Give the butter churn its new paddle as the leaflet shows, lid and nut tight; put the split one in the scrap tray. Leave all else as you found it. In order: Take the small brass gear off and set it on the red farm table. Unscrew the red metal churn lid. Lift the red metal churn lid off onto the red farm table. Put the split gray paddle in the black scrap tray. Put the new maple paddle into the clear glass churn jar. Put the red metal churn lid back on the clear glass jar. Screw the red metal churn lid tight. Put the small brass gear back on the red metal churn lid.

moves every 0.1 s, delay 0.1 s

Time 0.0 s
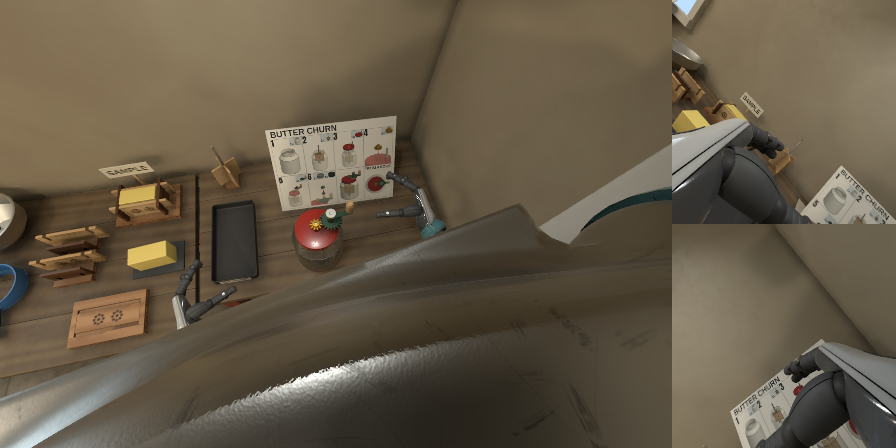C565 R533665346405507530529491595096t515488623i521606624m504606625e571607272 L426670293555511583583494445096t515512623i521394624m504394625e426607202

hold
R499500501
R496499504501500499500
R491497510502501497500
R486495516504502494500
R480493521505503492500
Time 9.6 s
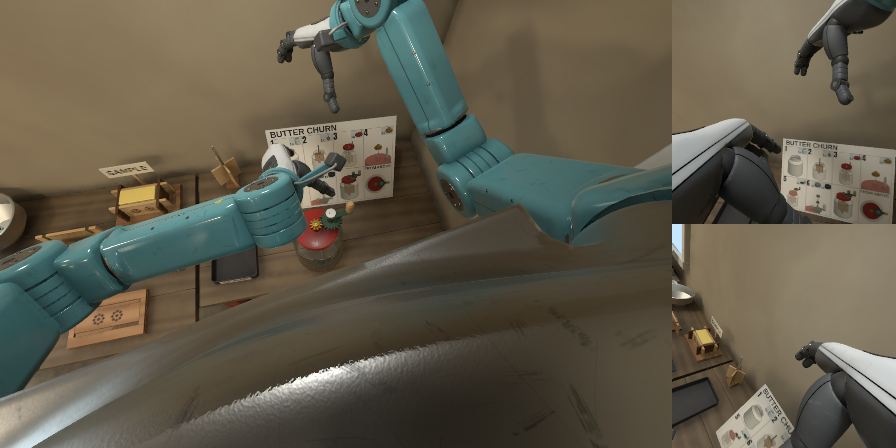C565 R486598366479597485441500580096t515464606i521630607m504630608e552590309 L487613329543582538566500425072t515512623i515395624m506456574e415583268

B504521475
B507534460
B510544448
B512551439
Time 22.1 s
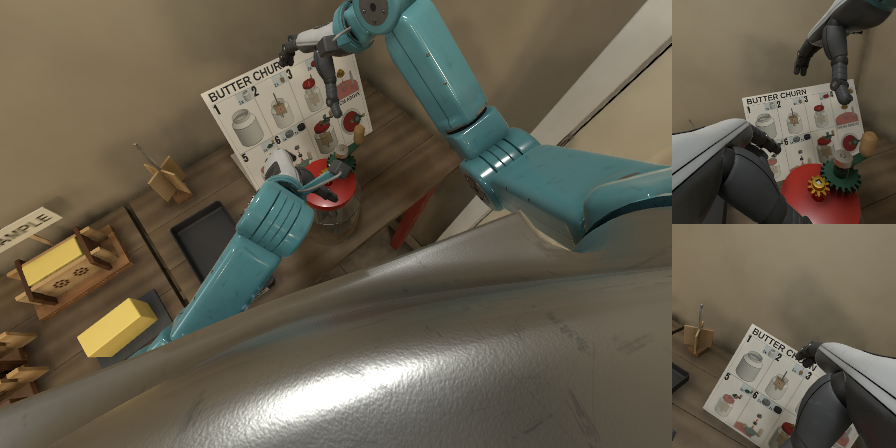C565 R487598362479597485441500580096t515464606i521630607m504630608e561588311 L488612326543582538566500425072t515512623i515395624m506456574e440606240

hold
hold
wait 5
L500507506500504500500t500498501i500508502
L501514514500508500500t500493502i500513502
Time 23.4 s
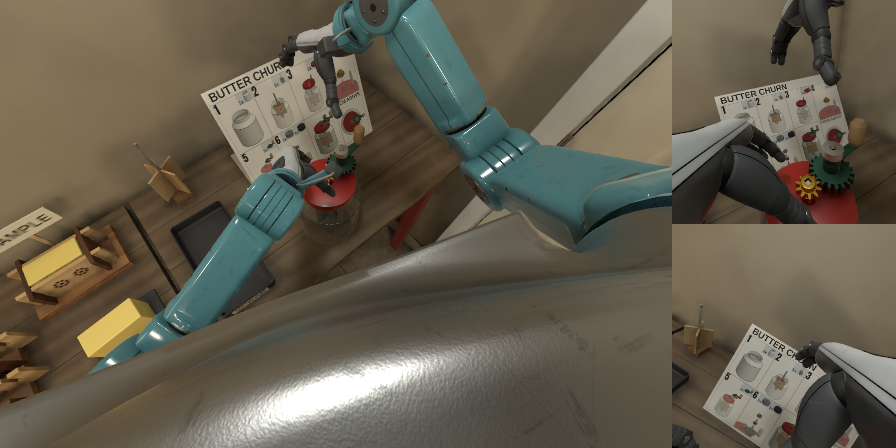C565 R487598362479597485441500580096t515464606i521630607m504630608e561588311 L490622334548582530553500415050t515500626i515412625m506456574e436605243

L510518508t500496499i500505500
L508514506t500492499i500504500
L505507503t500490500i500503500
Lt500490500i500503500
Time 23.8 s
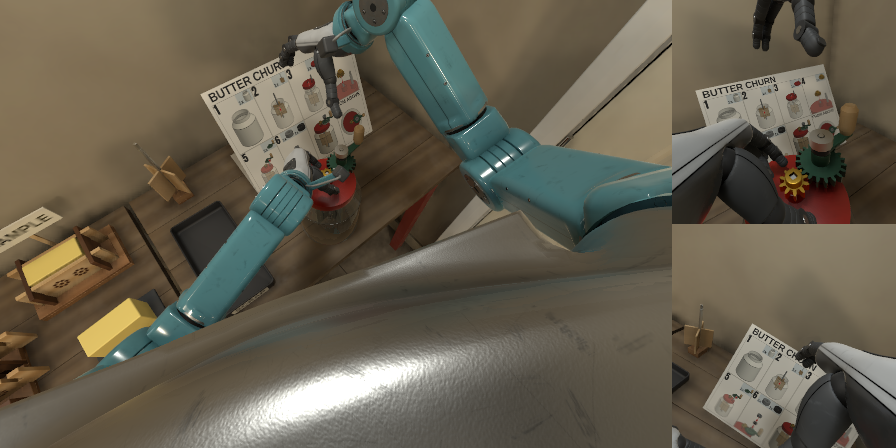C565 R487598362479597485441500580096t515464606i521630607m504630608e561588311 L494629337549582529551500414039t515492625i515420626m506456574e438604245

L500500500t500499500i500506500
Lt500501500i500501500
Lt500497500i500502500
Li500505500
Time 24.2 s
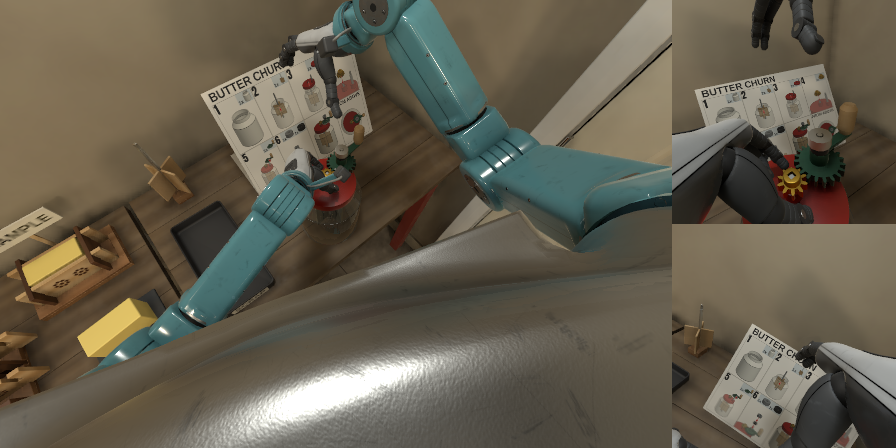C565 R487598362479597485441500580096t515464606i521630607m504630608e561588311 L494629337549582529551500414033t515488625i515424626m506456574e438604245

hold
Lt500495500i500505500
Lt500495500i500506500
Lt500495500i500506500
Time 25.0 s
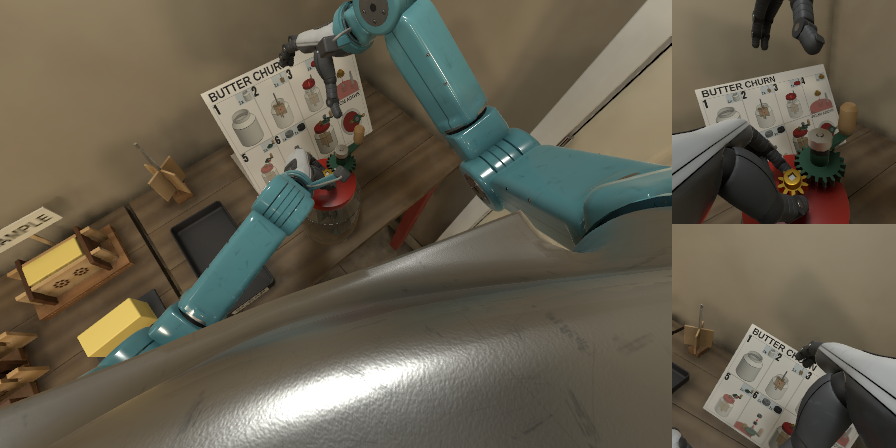C565 R487598362479597485441500580096t515464606i521630607m504630608e561588311 L494629337549582529551500414017t515477625i516434626m506456574e438604245

Lt500491498i501510497m500500498
Lt501486496i502516495m500500497
Lt501484496i502517494m500500497
L500496500t501484496i502517495m500500497
L500491500m500500497
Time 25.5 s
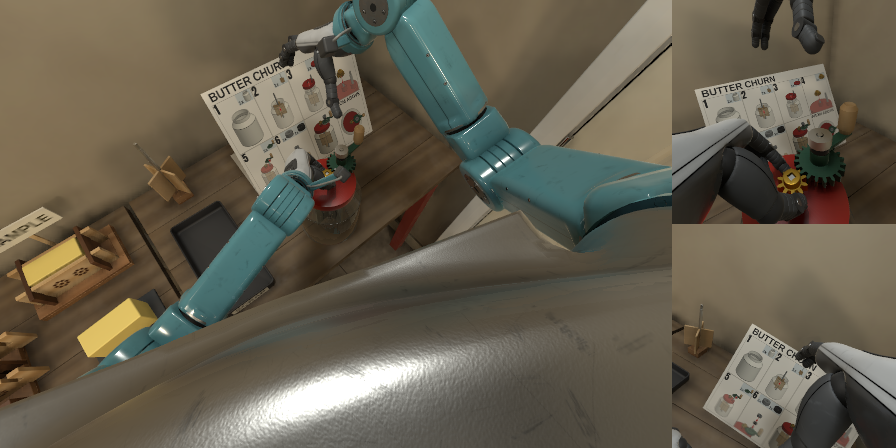C565 R487598362479597485441500580096t515464606i521630607m504630608e561588311 L494629337549582529551500414014t515475624i515436625m506456571e438604245

L500486500m500500497e496498505
L500483499m500500497
L500482500
L499484499m500500497
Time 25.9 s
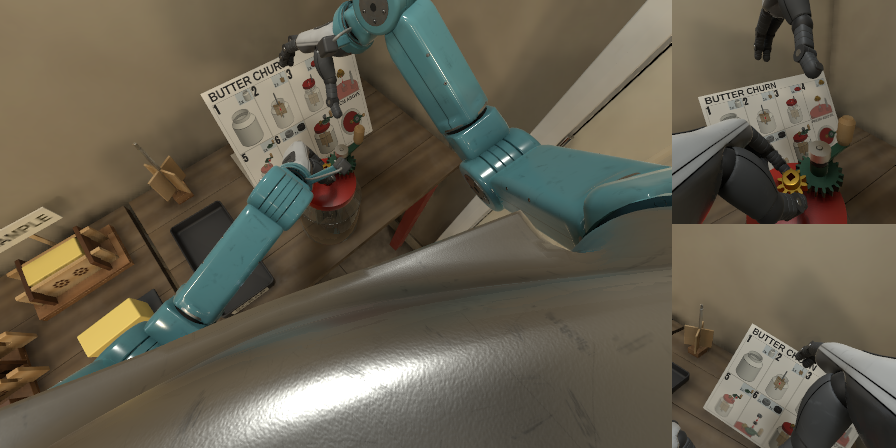C565 R487598362479597485441500580096t515464606i521630607m504630608e561588311 L494623337549582529551500414014t515475624i515437626m506456568e438603247

L492490493
L483497484m500500497
L473500474
L466501467500499500500m500499497e467506468
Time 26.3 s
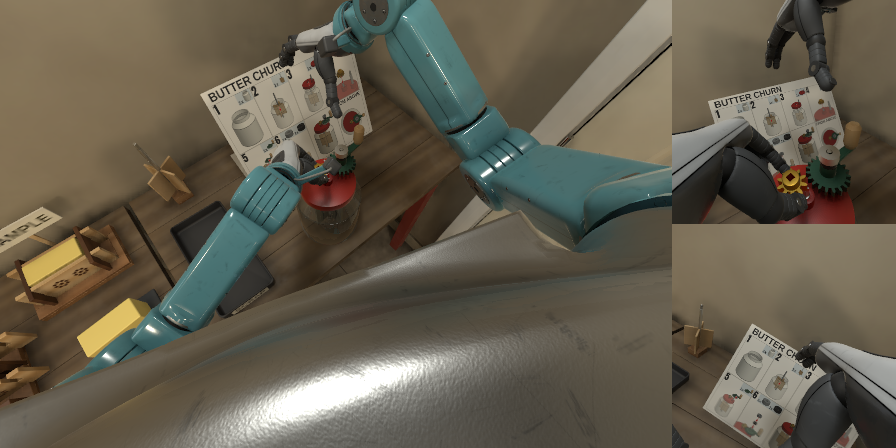C565 R487598362479597485441500580096t515464606i521630607m504630608e561588311 L489619332549582529551500414014t515475624i515437626m506456565e435604245

L462504463e463503462
R501501498 L463510462e464500457
R504503490502498498500 L472526466500499500500e473499456
R507506479504495495500 L484543473
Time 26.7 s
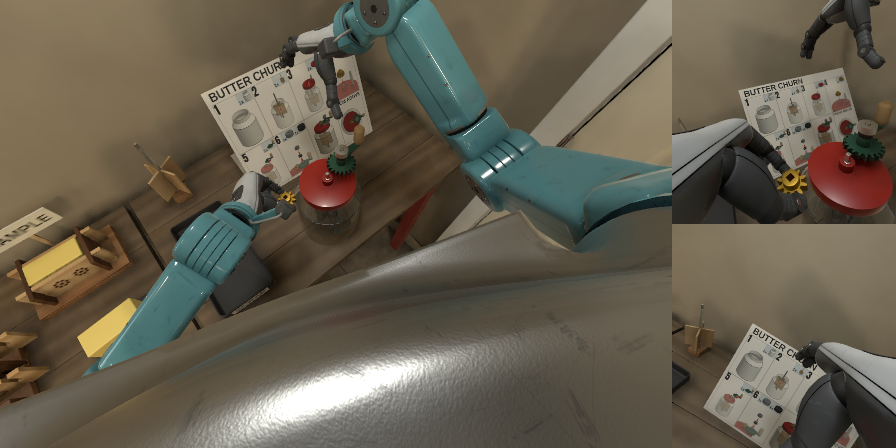C565 R488598362480597485440500580096t515464606i521630607m504630608e561588311 L473623317549582530552500414014t515475624i515437626m506455562e420605229

R512510465507493492500 L496554482
R515515455509491491500 L504559488
R516521452509490490500 L508560490e513504486
R515528456507490490500 L508560491e516504491
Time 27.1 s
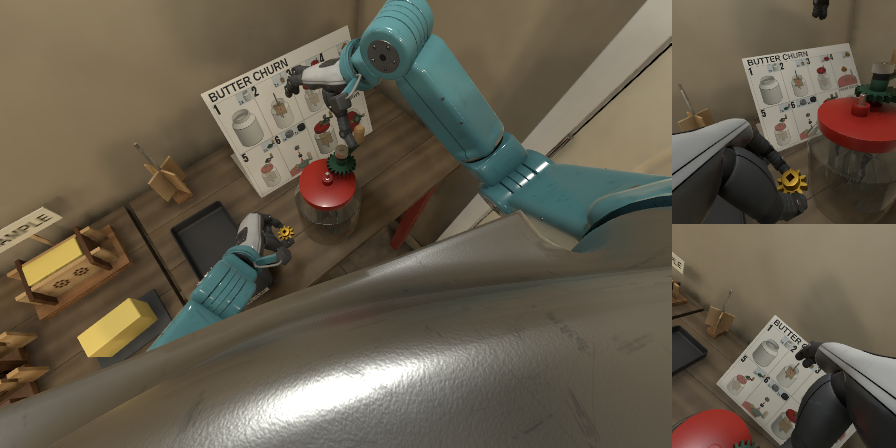C565 R493604346492600495432498573096t515464606i521630607m504630608e568592305 L472646310549582530552500415014t515475624i515437626m506455562e418606215

R509538472504494494500 L505559493e520505495
R503544489 L504557494e523506498
R501538498500499499500 L502548497e521505503
R501527500 L501538499
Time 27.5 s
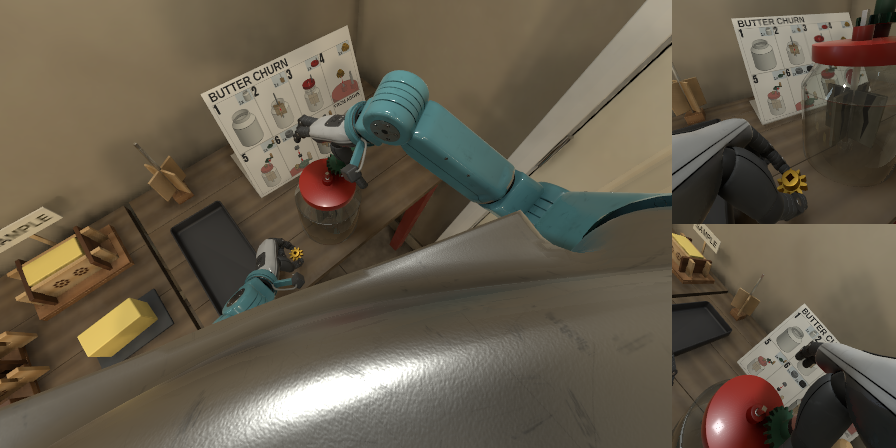C565 R497620336500600500426500568096t515464606i521630607m504630608e577597294 L474671307549582530552500415014t515475624i515437626m506455562e426608212

R500514500 L499527500
L500518499
L500508500
Lt500486496i503515495
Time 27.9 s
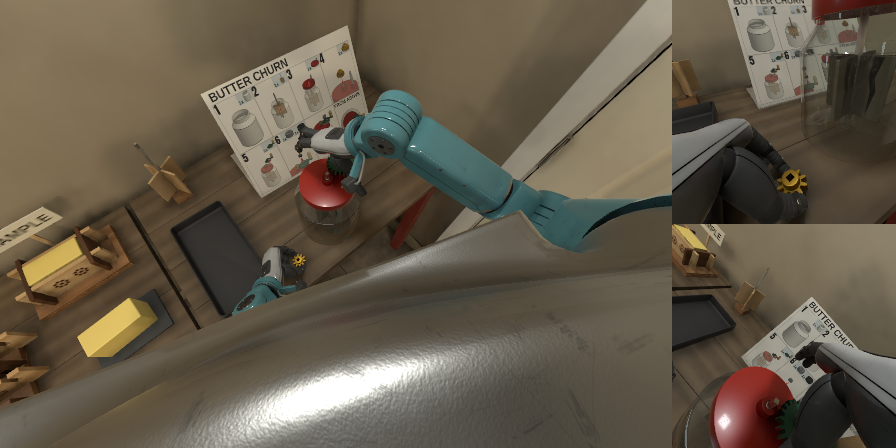C565 R497625336500600500426500567096t515464606i521630607m504630608e578598292 L474681307549582530552500415014t516475624i515437625m506455562e433609214

Lt500484496i503516494
Lt499484496
R500500500 Lt499488497i501512496
Lt499496499i500504499
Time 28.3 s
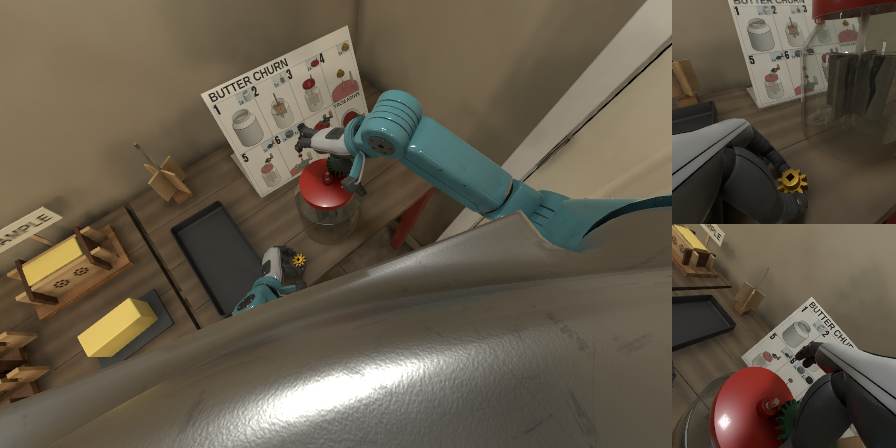C565 R497625336500600500426500567096t515464606i521630607m504630608e578598292 L474681307549582530552500415014t516475624i516437625m506455562e433609214

L500502500t500501500i500499500
L499501500t500501500
L499500500t500502500i500498500
L500498500t500502500i500497500
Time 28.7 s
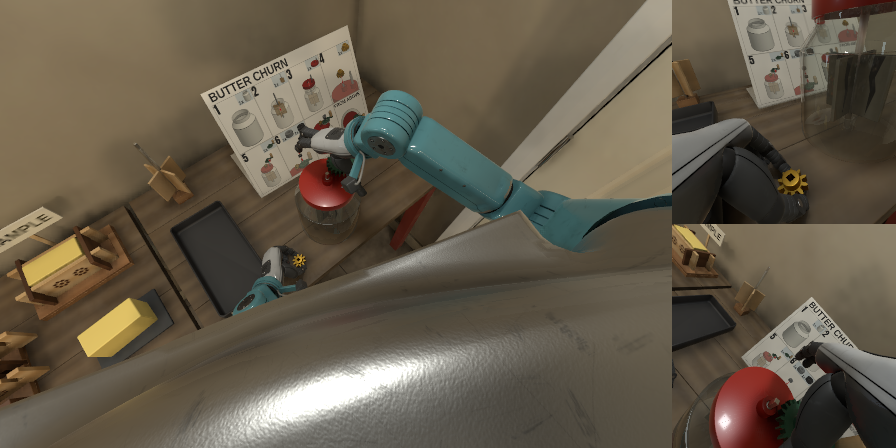C565 R497625336500600500426500567096t515464606i521630607m504630608e578598292 L474681307549582530552500415017t516477624i516436625m506455562e433609214

L500495500t500505500i500492500m500501502
L499489500502497497500t499511500i500485500m500501506
L498482502504493494500t499515500i500482500
L498474505507489492500t499517500i499482500m500500506
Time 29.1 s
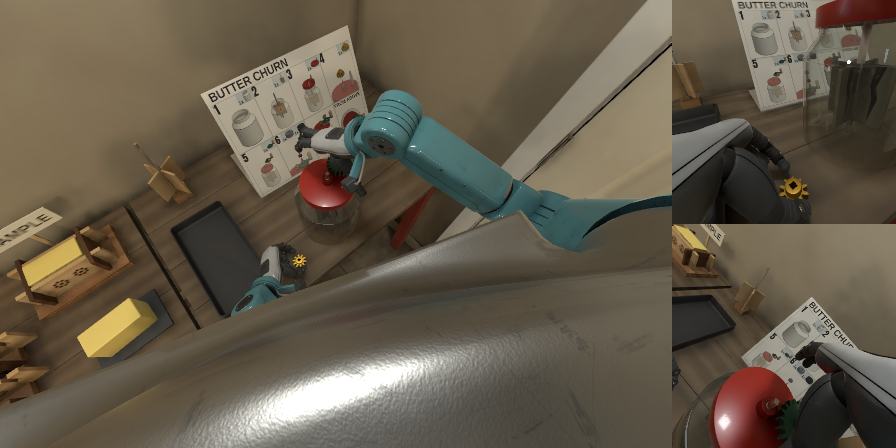C565 R497625336500600500426500567096t515464606i521630607m504630608e578598292 L474678307550580533555500417029t516485624i516425625m506456566e433609213

R500501500 L500468510508487490500t500518500i500483500m500500506e517500484
R500508500 L505470518507488491500t500518499i500483500m500500505e521501496
R500517501 L510475526506490494500t500514498i500484498m500500504e527501508
R500525501 L515483529504493497500t500508499i500490498e528501517
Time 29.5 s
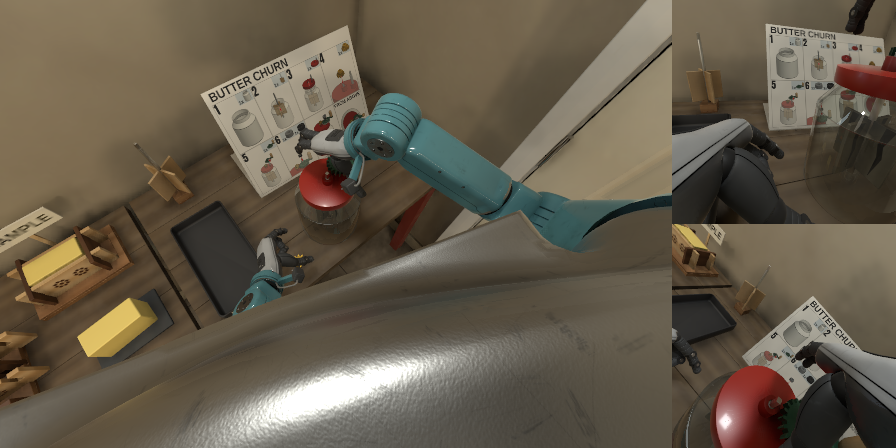C565 R497627336500600500426500567096t515464606i521630607m504630608e578598291 L475665314553569549569500427063t515507624i515401626m506456573e439609208

R501528501500500501500 L518491526502496499500e523500521
R501524501 L516497520501498499500e513500521
R500517501 L513499515e504500519
R499510500 L507500508e500500512
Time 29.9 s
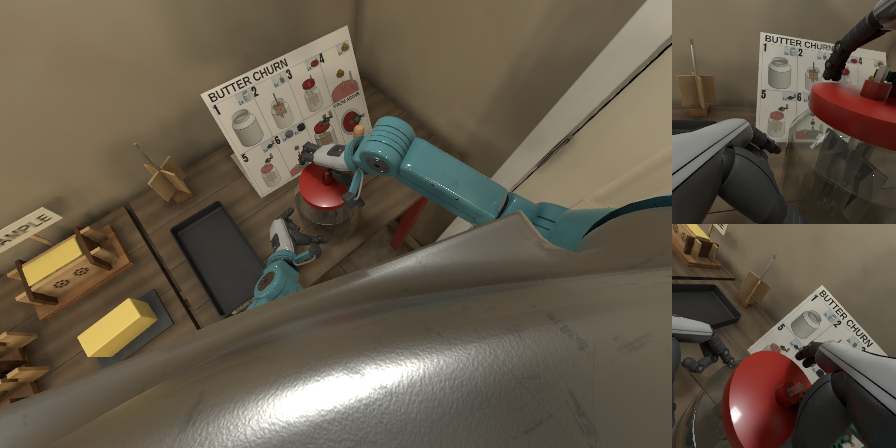C565 R497638337500600500426500567096t515464606i521630607m504630608e579599288 L482661324551566554573500431072t515512623i515395624m506456574e448609216

Le499500504
hold
hold
Rt500502503i500497503m500498503
Rt500508507i500492507m500492507
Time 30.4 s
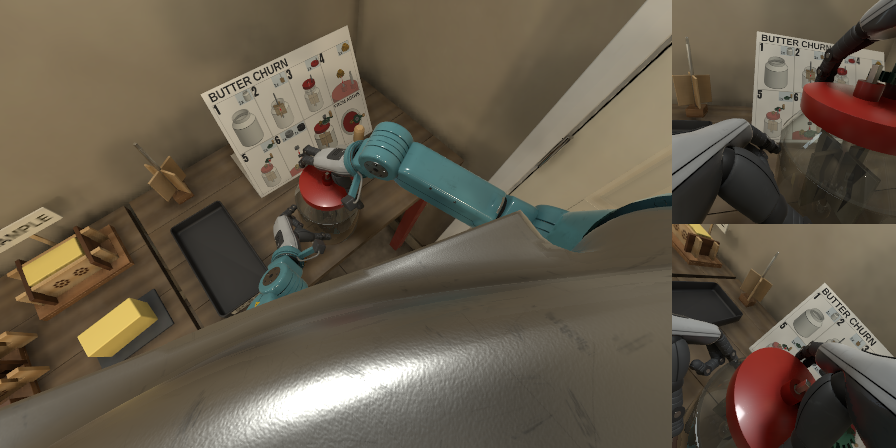C565 R497639337500600500426500567096t515464606i521630607m504630608e579600287 L483661325551566554573500431072t515512623i515395624m506456574e448609218

Rt500512510i500488510m500488510
Ri500487509m500488509
Ri500500499m500488508
Ri500491504m500498500 L501500500
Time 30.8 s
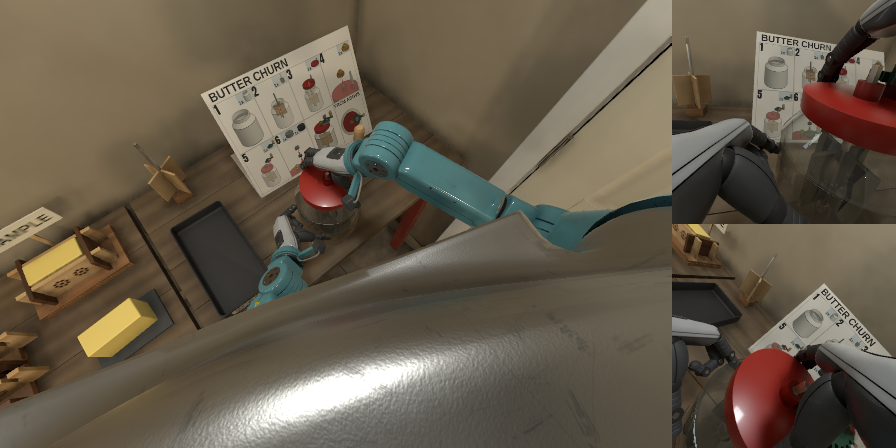C565 R497639337499600500426499567096t515473614i521623614m504621617e579600287 L483661325552566554572500431072t515512623i515395624m506456574e449609218

Rt501522508i499478508m500491500
Rt503543511i499463510m500483501
Rt504549510i499460509m500479503
R502502498t504549508i498456509m501476504 L501500501
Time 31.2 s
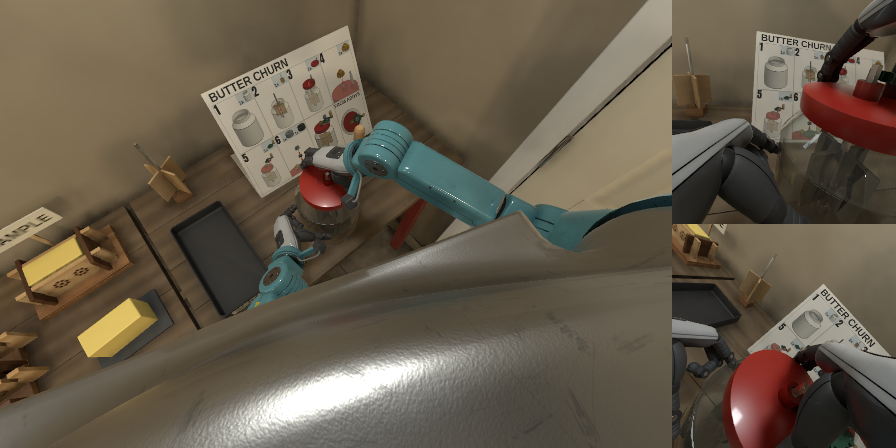C565 R497639337499600500426499567096t515479618i522619615m504618617e579600287 L484661325552566554572500431072t515512623i515395624m506456574e449609218

R501502499t505552507i498457509 L503500503e497500506
L503500503e495500507
R500503499i498456509m501476504 L502500502e495500506
R500503500500496500500 L502500502e497500504
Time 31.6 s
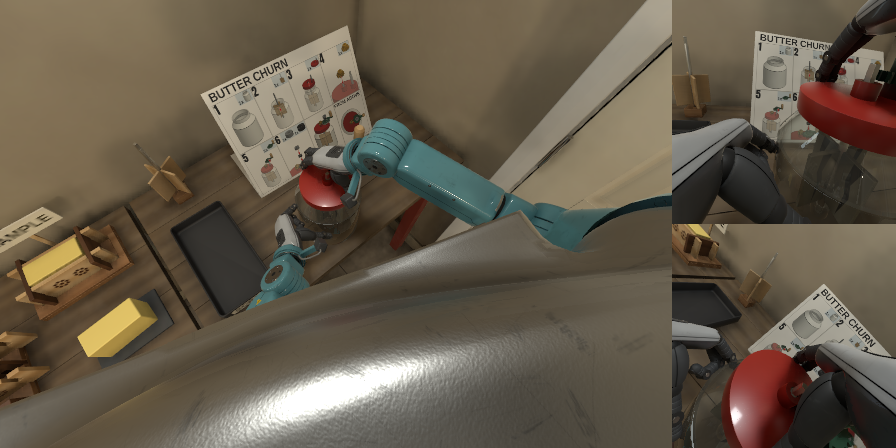C565 R497638337500600500426500567096t515483619i522619615m504617618e578600288 L484661326551566554573500431072t515512623i515394623m506456574e448609220

R500503500500491500500
R500503499500485500500t502548505m502475503
R500503499500479499500t498548505i499455508 Li502502501
R500503499500472499500t495548505
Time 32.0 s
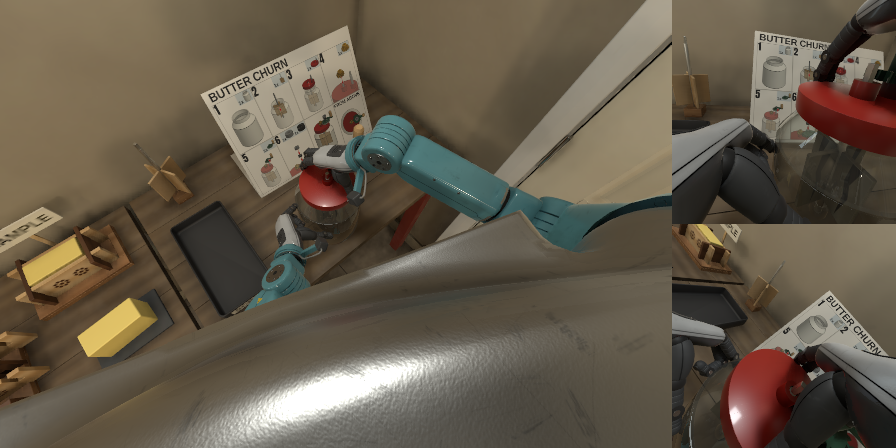C565 R497638338499600501419499558096t521483620i520619615m502616619e581598290 L484661326551566554573500431073t515513623i514393623m506456574e447609221

R500503499499466500500 Lt501498501
R500503500499460499500t494547505i501455508m504476503 L501499501
R501503500499456499500 Lt501497501i502502501
R501503501499454499500 Li502503501
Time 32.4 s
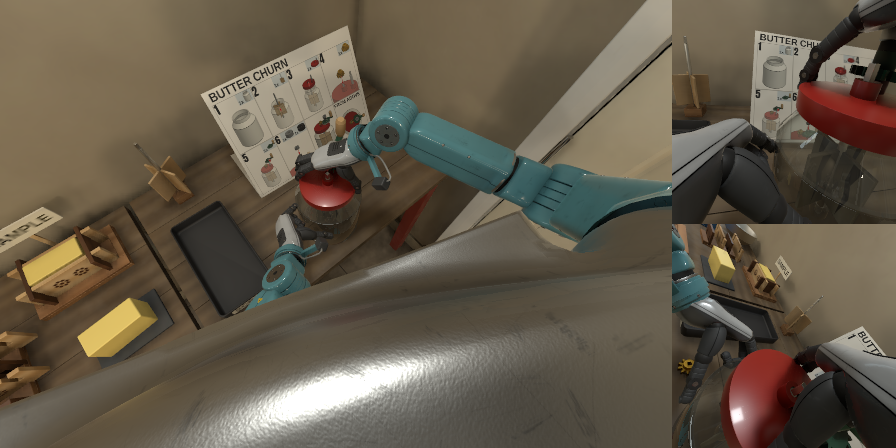C565 R496639338499600501401499516096t517483620i521619616m503616619e583590301 L484661326551566554573500432074t515514622i515393623m506456574e447609221

R501503501500454499500 Lt501497501
R501503501500454499500
R501503501500454499500 Lt501496501
R500502501500454499500
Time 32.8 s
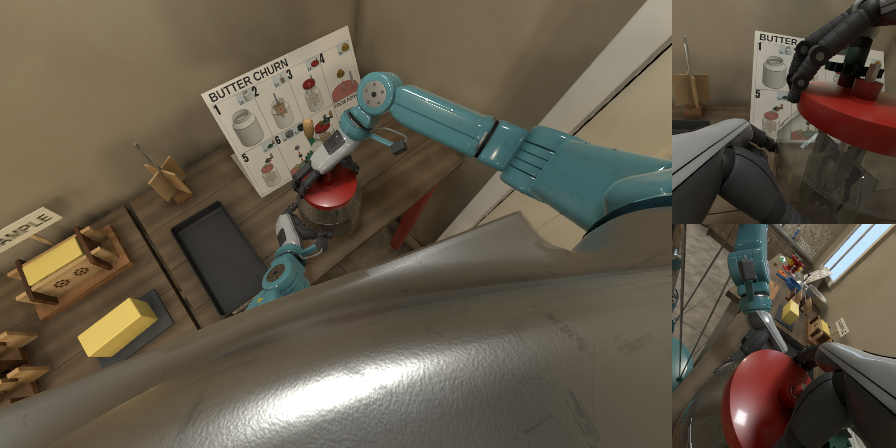C565 R496638339498600500413499451096t514483619i523618616m504616619e573584312 L485661326551566554573500431073t515513622i515394623m506456574e447609221

R500502501501455498500
R500503501501455499500 Lt501496502
R499503501501455499500t501546506i497455508
R499502501501455499500
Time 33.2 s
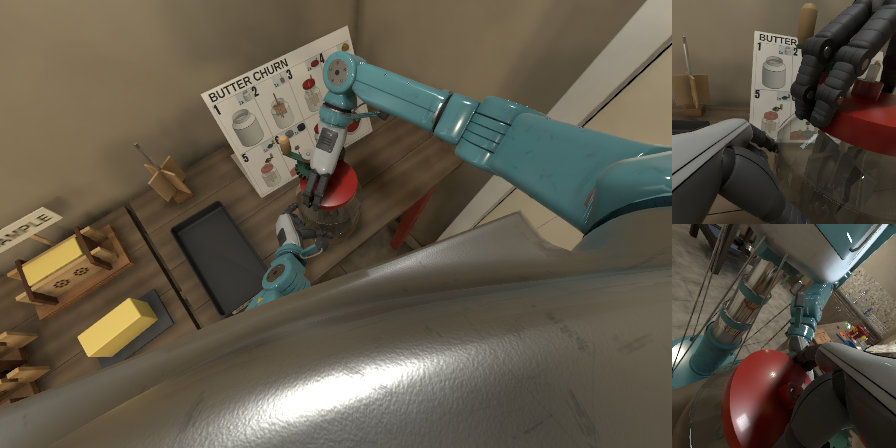C565 R496638339499600499461499408096t513483619i523618616m504616619e555579320 L485661326551566554573500431072t515513622i516394623m506456574e447609221

R499502501501455499500e460482505 Li501503501
R499502501502459499500
R499502501502464500500e474488501
R499503501501470500500 Li500503501
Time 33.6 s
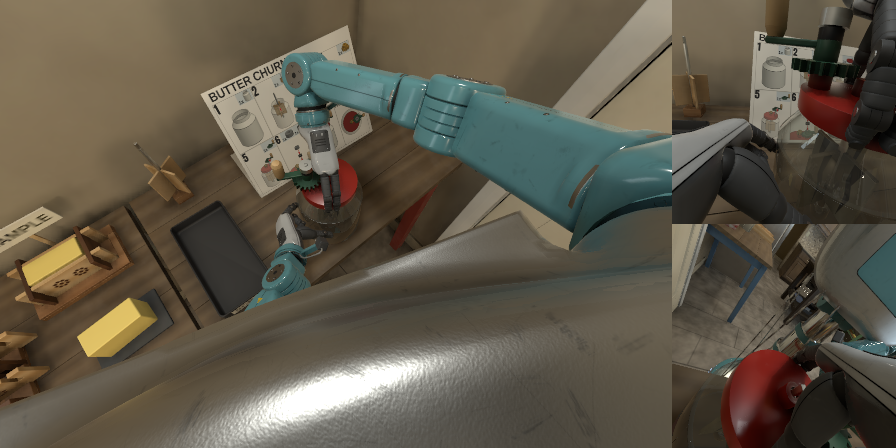C565 R495638339500600499524499403096t514483619i523618616m504616619e538572322 L485661327551566554573500431072t515512623i516394623m506456574e447609221

R499503501501476500500t502545506m502475504e487492500 Lt501497500i500504501
R499503501501482500500 Li500505501
R499503501501487500500 Li500506501
R499503501501492501500 Li500507502
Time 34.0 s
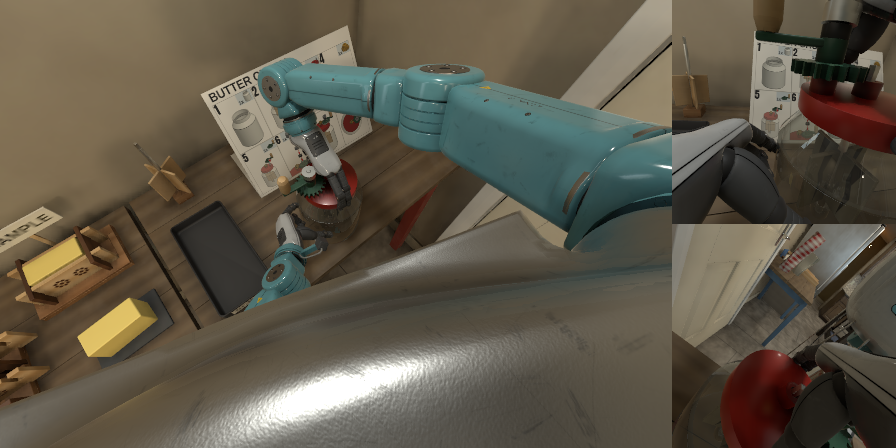C565 R495638339501600499557498418096t515482619i523618616m504616619e532568322 L485661327551566554573500431070t515511623i515395623m506456574e447609221

Lt501499501i501508503
Li501509503
Li501511503
Rt500544506i497454508m501475503
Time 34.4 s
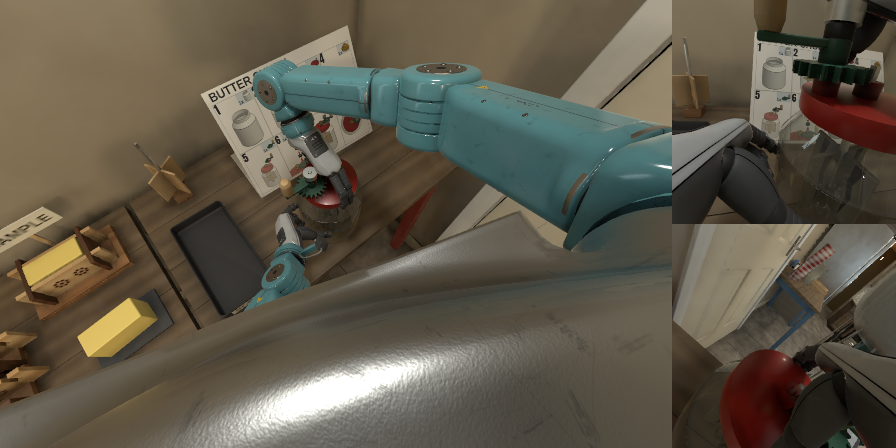C565 R495638339501600499562498422096t516482619i523618616m505616619e531568322 L484661327551566555573500431070t516512623i515397624m506456574e447609221

Lt500499500i501510502
Li501511502
Rt501534507i497468508m501482503 L501501499
R499502501t500509503i499491504m500495501 L498501495i501511502
R499500501t500499500i500501500m500501500 L493501490
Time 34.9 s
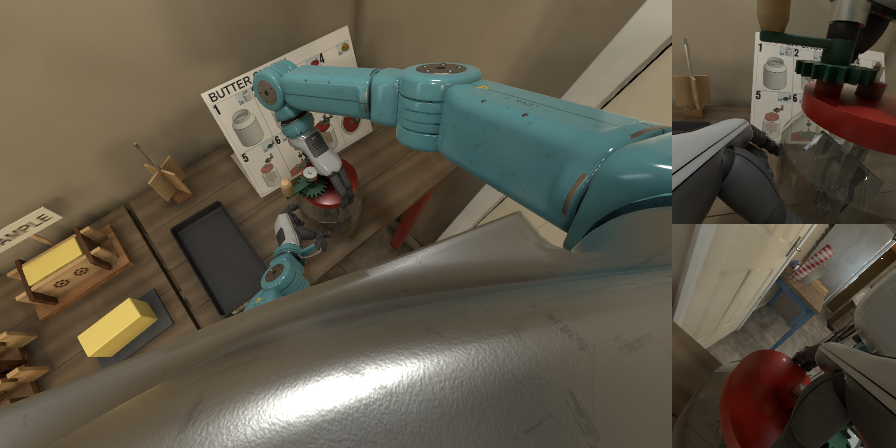C565 R495638339501600498563498422096t516482619i523618616m505616619e531568322 L484661326551566555573500432068t516512623i515401625m506456574e447609221

R499499501t500499499i500501499m500501499e503495503 L489501486t500501500i501508502
R499495501t498499499i500501499m500502499e503493505 L487500485
R499488501t499498499i500501499m500502498e506492506 L487500487i499491499
R499479501t499493496i500504496m500506495e508487509 L490501490i499486497
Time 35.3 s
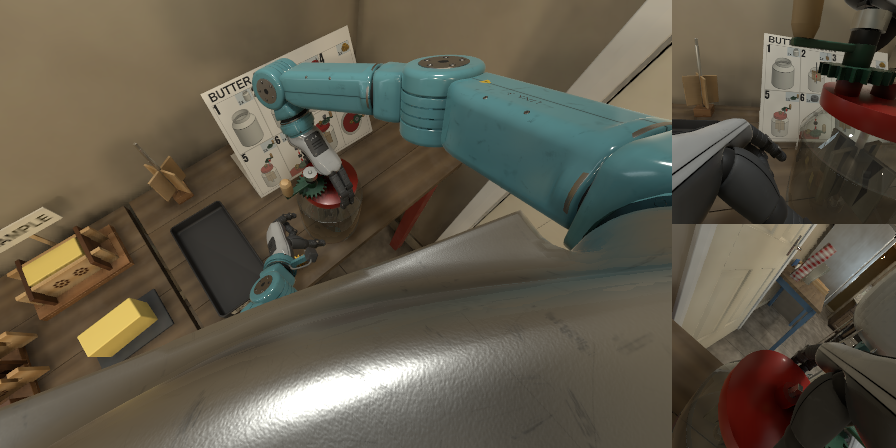C565 R495636339500600499563499422096t515480618i523621614m504619618e532567323 L479661321551566554572500431064t516512623i516410627m506456574e443610215

R499466502500502500500t499492495i499505495m500506494e510476513 L495501495i499487497
R500460502500504500500t500493495i499503497m500504496e510470515
R500474501i499500501m500501499e506479509 Li500497499
R500492500t501498499
